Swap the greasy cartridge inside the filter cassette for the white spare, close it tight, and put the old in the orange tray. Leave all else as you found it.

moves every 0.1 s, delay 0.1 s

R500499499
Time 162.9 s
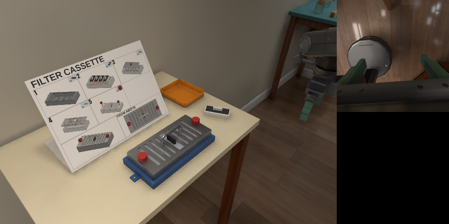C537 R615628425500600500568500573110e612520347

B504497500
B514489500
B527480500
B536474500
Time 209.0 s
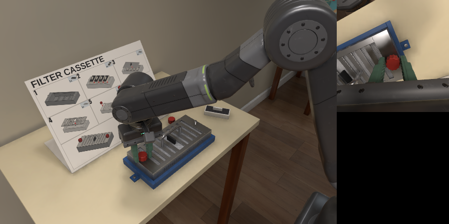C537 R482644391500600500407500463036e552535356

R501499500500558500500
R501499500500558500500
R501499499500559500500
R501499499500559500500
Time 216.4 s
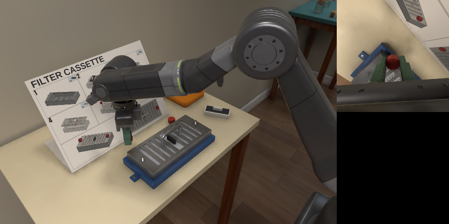C537 R469641407500600500501500600026e543543364

R492515511500549500500
R493517509500545500500
R497519506500530501500
R499519503500515501500
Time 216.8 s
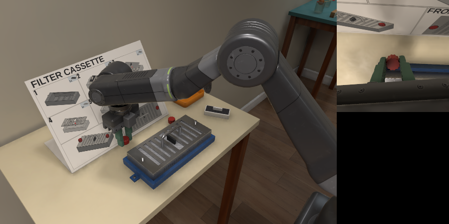C537 R466648412501600500565500576026e538549367

R500517501
R501515500
R502511500
R502507500
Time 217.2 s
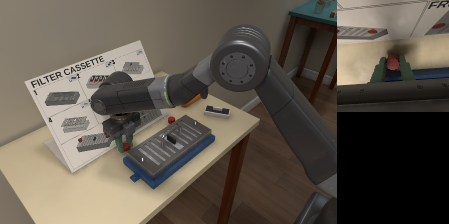C537 R466656412500600500571500570026e535553369

R501504500
R501502500500501500516
hold
hold
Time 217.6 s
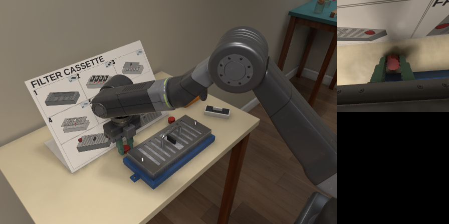C537 R466658412500600500571500570026e534554369

hold
hold
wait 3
R501488500
R503476500500502500500
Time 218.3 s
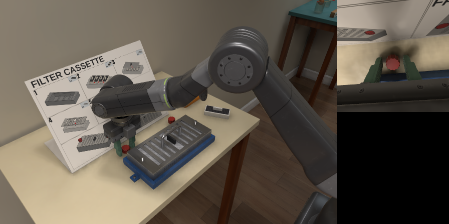C537 R466658412500600500572500570042e534554369

R511466500500511500500
R520461500500523500496
R531461500500536500500
R539464499500545500494
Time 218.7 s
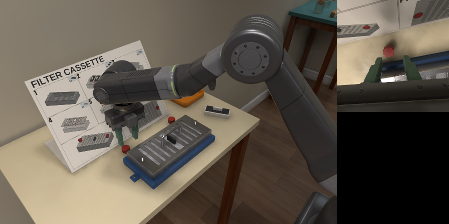C537 R470644412500600500583500556042e541546367

R542469499500549500500
R542473500500549500496
R542480500500549499500
R540486499500547499500
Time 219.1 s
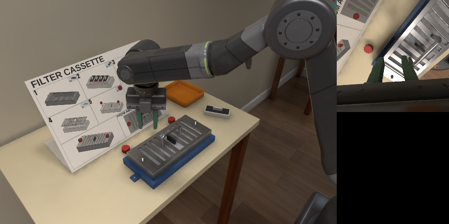C537 R487630412499600500599501487034e557533364

R533492499500539500500
R525496499500529500500
R514502500500517500500
R506505500500507500500
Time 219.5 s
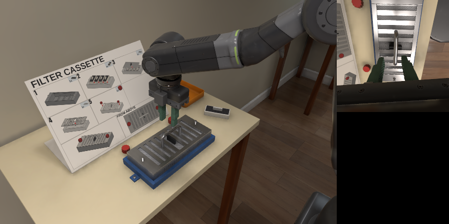C537 R502627412500600500574500433034e568527361

R502505499
hold
R501499500
hold
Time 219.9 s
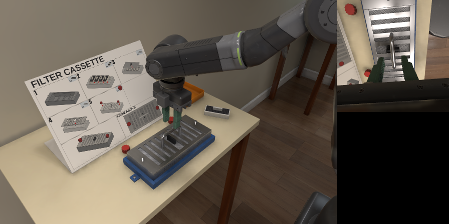C537 R503628412500600500570500429034e568526361

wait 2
R501508499500500500494
R502517498
R501520499
R501518499
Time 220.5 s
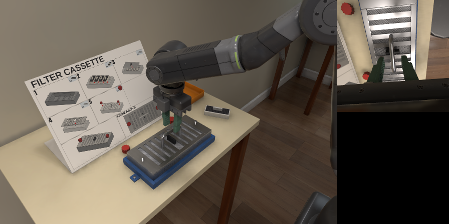C537 R503633412500600500570500429032e567527362

R501514499
R501509500
R502504500
R501501500500500500472
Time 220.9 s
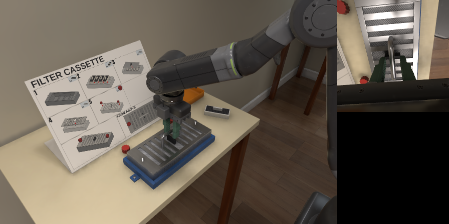C537 R503639412500600500570500429028e564529363

R501500499
hold
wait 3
R501488500
R500476498500499500500
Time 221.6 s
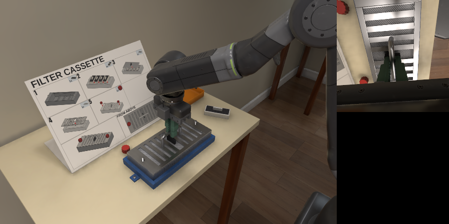C537 R503639412500600500570500429009e564529363

R494470489500494500500
R486473478500487500500
R475484465500479500500
R467497455500473500500
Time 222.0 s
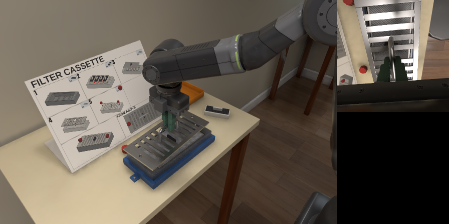C537 R500629407500600500577500436009e567527359

R462503451500471500500
R460502453499471501500
R459503455499470501500
R458503456500470501500
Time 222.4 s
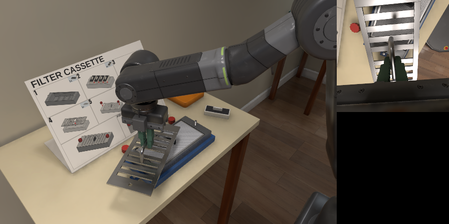C537 R483629386500600500597500474009e559529352

R457505458500471500500
R455508461499471500500
R454513464499472501500
R454516466500472501500
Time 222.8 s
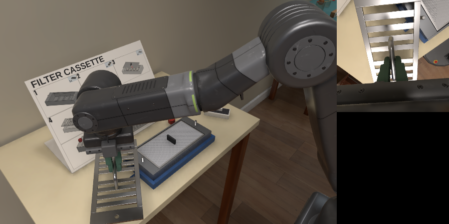C537 R464632368501600500598499520009e546538345

R453517468500472501500
R454517471500474500500
R463516478500479501500
R475515485500485501500
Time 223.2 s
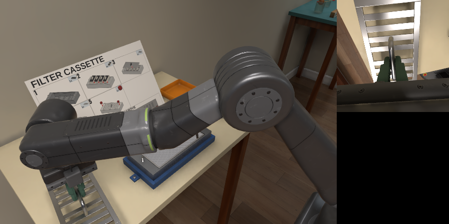C537 R442640353501600500581499559009e529553338

R488511493500492501500
R496507498
R500502501
hold
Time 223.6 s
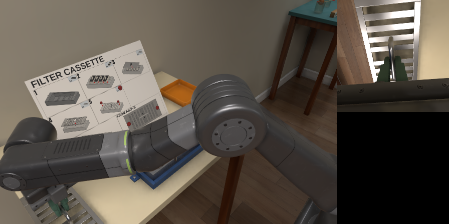C537 R435646349500600500571500570009e523561336

R502499500
hold
hold
hold
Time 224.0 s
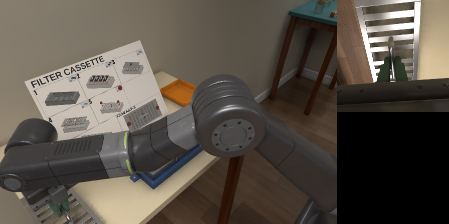C537 R435646349500600500571500570009e523561336

R501505501
R501510501
R501510500
R501505500
R502502500
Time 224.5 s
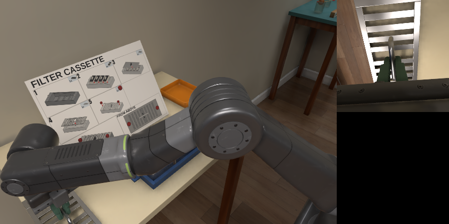C537 R435650349500600500571500570009e522563336

R502500500499500500523
hold
hold
hold
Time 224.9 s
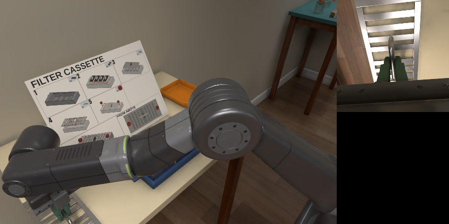C537 R435651349500600500571500570009e522563336

hold
hold
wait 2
R501488500
R503477502
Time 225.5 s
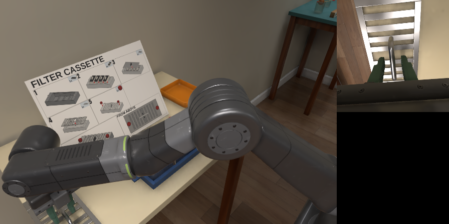C537 R435651349500600499571500570032e522563337

R511470508
R520472517
R531480528
R541490537
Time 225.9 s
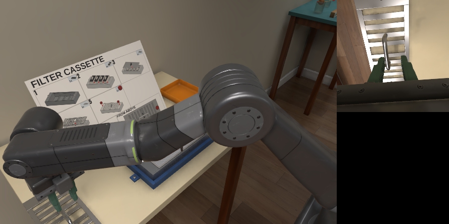C537 R438642352500600499571500570032e527556339

R546493540
R546493540501500500497
R545494540501500500497
R545494540
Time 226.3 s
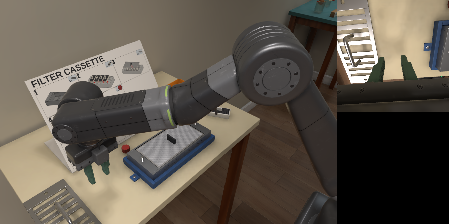C537 R458637370499600500571501570032e540542346

R545494540
R545494540
R545494540
R545494540
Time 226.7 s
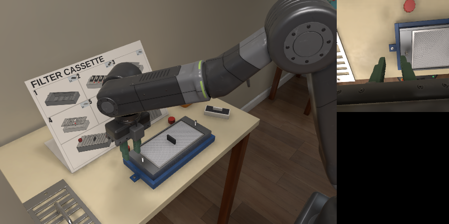C537 R475635386499600500571501570029e553534354

R545494540
R542495538
R534498530
R525501521
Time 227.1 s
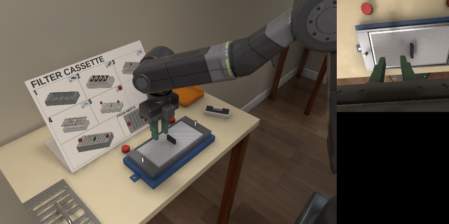C537 R497633405499600500571501570029e564528360

R514504511
R506506504
hold
hold
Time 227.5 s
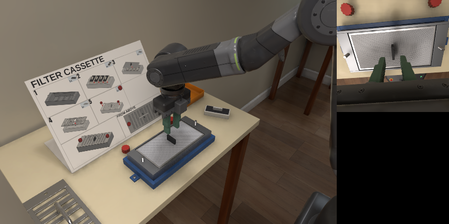C537 R503634412500600500571500570029e566528363

R500500499
hold
hold
hold
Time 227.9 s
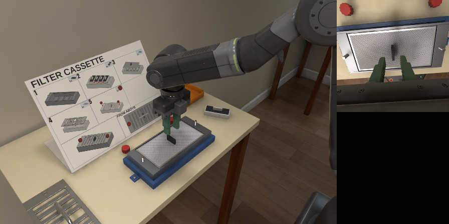C537 R503635412500600500571500570029e566528363

R503508499500500500495
R504517498
R503521499
R501518499
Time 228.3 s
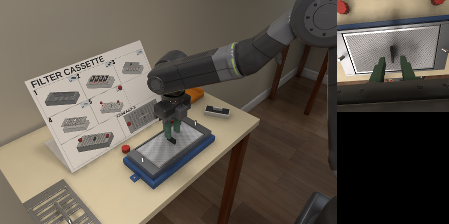C537 R504639411500600500571500570029e564529363

R501513499
R501508499
R501504500
R501502500500500500476
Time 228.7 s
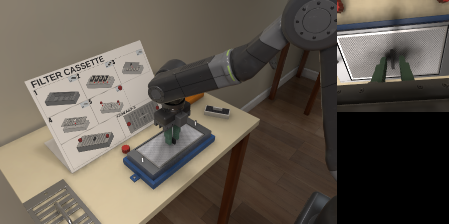C537 R504645411500600500571500570024e562531365

hold
hold
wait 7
R501489499
R499478498500502500500
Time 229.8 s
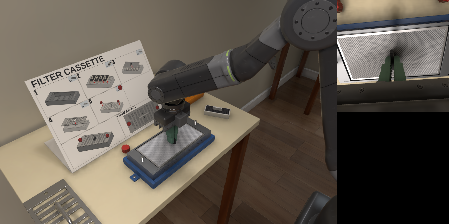C537 R504646411500600500571500570005e561531365

R491473490500510500500
R481476480500520500500
R470486469500532500500
R462496461500540500500
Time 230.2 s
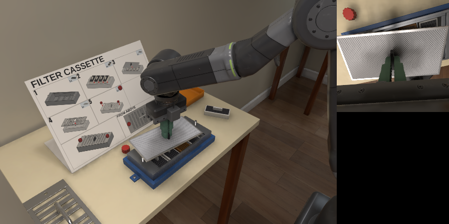C537 R500636407500600500582500558005e564529361

R459501458500543500500
R460502458500545501500
R460503458500545501500
R461506459500543501500
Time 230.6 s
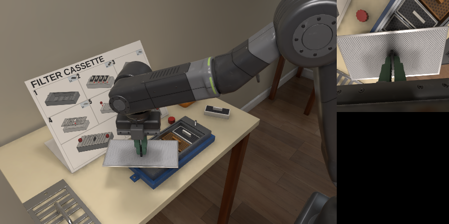C537 R482636389501600500600499496005e555532354

R465517463500539501500
R470527469500534501500
R478528477499525501500
R486524485499516501500
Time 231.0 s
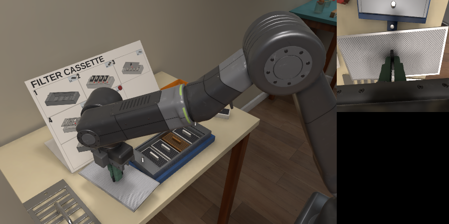C537 R464645371501600500578500437005e543540347

R495516493500508501500
R500509498
R501503501500501500500
R501501501
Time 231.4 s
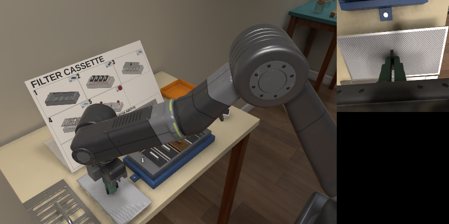C537 R461652368500600500570500429005e538545346

hold
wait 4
R502498500
hold
hold
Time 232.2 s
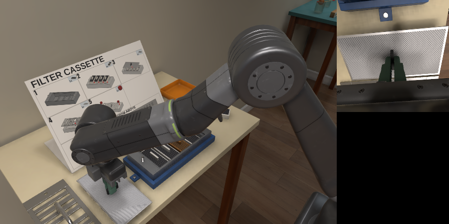C537 R461652369500600500570500429005e537545346

hold
R501505500
R501511500
R501511500
R501506500
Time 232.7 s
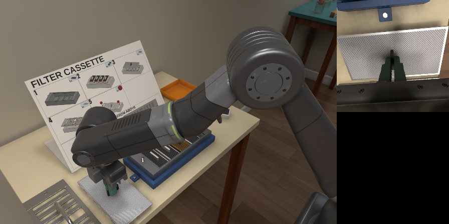C537 R461654368500600500570500429005e536546346

R501503500
R501501500500500501523
hold
hold
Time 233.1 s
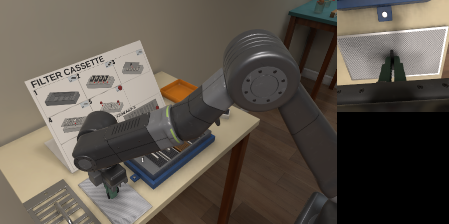C537 R461657368500600500570500429005e535547346

hold
hold
hold
R501488500
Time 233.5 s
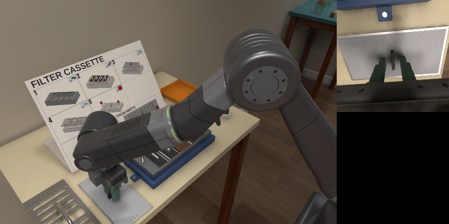C537 R461657368500600500570500429028e536547346

R503476502500498500500
R512469511500490500500
R522468521500480500500
R532472531500471500500
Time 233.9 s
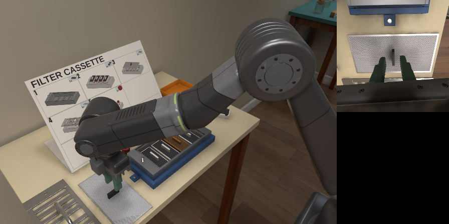C537 R464647372500600500577500437028e540543347

R538478538500464500500
R541485541500461499500
R542490542500460499500
R543494542500460500500
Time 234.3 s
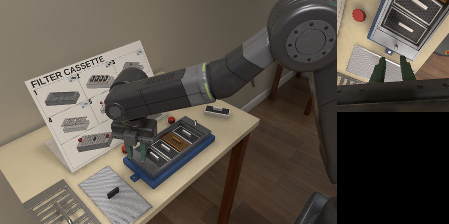C537 R479638386500600500598500479028e552534353

R544496542500459500500
R543497542501459500500
R540498540501462500497
R533500532501469499497
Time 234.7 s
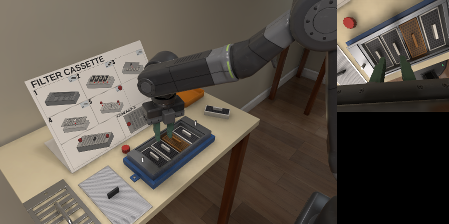C537 R499637407499600500588501547028e562529361

R524502523501477499497
R513505512500487499497
R505506504500496500500
R501504500
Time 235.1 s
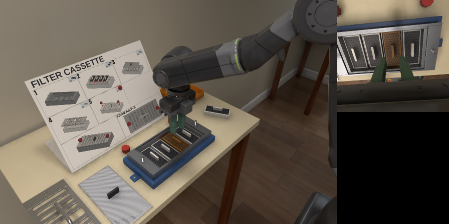C537 R508638416500600499571500570025e566528365

hold
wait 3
R500500500
R500500499
hold
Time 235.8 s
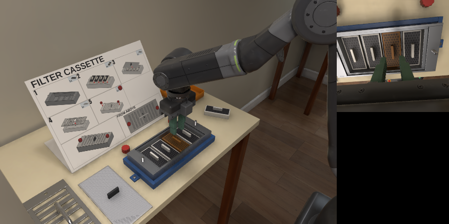C537 R508639416500600500572500570025e566529365

hold
hold
R501509500500500500497
R500518501
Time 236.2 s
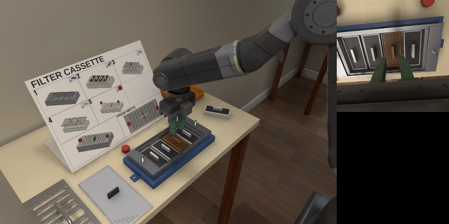C537 R508639416500600500572500570025e566529365

R500521501
R501519500
R501514499
R501508499
